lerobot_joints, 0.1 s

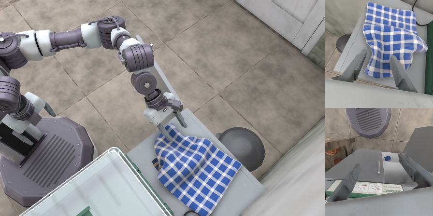R joints 134 2 -87 119 -69 40 -144, 305 52 918, 0 0 -100, 0 100 0, 104. L joints 85 48 -62 88 -73 -20 -75, 695 281 851, 65 -17 -74, -26 -96 -1, 62. Torso joints 498. Camera 834 -43 1757, -23 38 -90, 87 50 -1
{"right_j1.pos": 134.2, "right_j2.pos": 1.8, "right_j3.pos": -86.5, "right_j4.pos": 119.0, "right_j5.pos": -68.6, "right_j6.pos": 39.8, "right_j7.pos": -143.5, "right_grip.pos": 100, "left_j1.pos": 84.9, "left_j2.pos": 48.1, "left_j3.pos": -62.0, "left_j4.pos": 88.0, "left_j5.pos": -73.2, "left_j6.pos": -20.1, "left_j7.pos": -74.6, "left_grip.pos": 59, "t1.pos": 498.1}

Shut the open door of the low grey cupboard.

{"right_j1.pos": 134.3, "right_j2.pos": 1.7, "right_j3.pos": -86.5, "right_j4.pos": 118.7, "right_j5.pos": -68.7, "right_j6.pos": 39.9, "right_j7.pos": -143.7, "right_grip.pos": 100, "left_j1.pos": 93.0, "left_j2.pos": 53.2, "left_j3.pos": -69.6, "left_j4.pos": 90.1, "left_j5.pos": -73.5, "left_j6.pos": -13.6, "left_j7.pos": -76.3, "left_grip.pos": 67, "t1.pos": 497.0}
